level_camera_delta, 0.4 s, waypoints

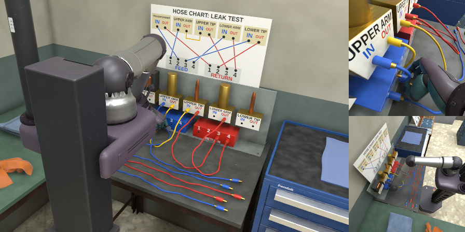R -36 775 1340, 10 89 45, 86 16 -49, 2, tips 15 35 106, 18 58 108, 7 45 63, -10 43 56, -22 42 51. Base. Camera 802, 2 47 88, 100 -5 0

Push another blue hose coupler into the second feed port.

R502500505500500500498t504518490i504483489m500500500r500500499l501499500
